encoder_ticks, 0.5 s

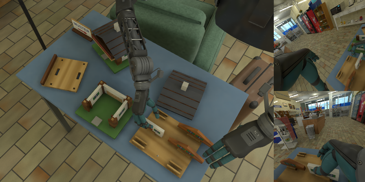R joints 67 64 -86 114 55 -29 79, 545 -140 99, 1 64 -77, 100 -2 0, 35, tips 15 22 125, 21 72 125, 4 71 125, -13 72 122. L joints 68 33 -43 104 59 -90 28, 577 103 307, 3 -8 -100, -90 44 -6, 96, tips 15 12 123, 21 -106 124, 4 -106 125, -13 -107 122. Torso joints 327. Base. Camera 878 11 960, -41 -28 -87, -58 82 1
2814,2771,1073,3342,2671,1718,2942,35,15,22,125,21,72,125,4,71,125,-13,72,122,2824,2424,1556,3229,2723,1027,2366,96,15,12,123,21,-106,124,4,-106,125,-13,-107,122,327,0,0,2048

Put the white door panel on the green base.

2773,2756,1071,3314,2629,1749,2953,20,15,31,125,21,63,125,4,63,125,-13,62,122,2824,2424,1556,3229,2723,1027,2366,96,15,12,123,21,-106,124,4,-106,125,-13,-107,122,327,0,0,2048
